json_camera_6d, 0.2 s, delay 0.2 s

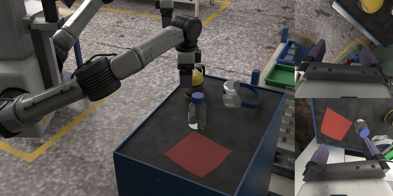R 129 -73 1181, 5 84 54, 9 -54 83, 94. L 85 -330 1503, 5 84 54, -9 54 -83, 94. Base. Camera 863, -5 -84 -54
{"right": {"position": [0.129, -0.073, 1.181], "rotation": [-0.994, -0.005, 0.106, 0.091, -0.544, 0.834], "gripper": 0.094}, "left": {"position": [0.085, -0.330, 1.503], "rotation": [0.995, 0.004, -0.104, -0.090, 0.544, -0.834], "gripper": 0.094}, "base": [0.000, 0.000, 0.000]}

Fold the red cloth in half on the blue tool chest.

{"right": {"position": [0.138, -0.048, 1.182], "rotation": [-0.904, -0.189, 0.384, 0.424, -0.510, 0.748], "gripper": 0.058}, "left": {"position": [0.085, -0.330, 1.503], "rotation": [0.995, 0.004, -0.104, -0.090, 0.544, -0.834], "gripper": 0.094}, "base": [0.000, 0.000, 0.000]}
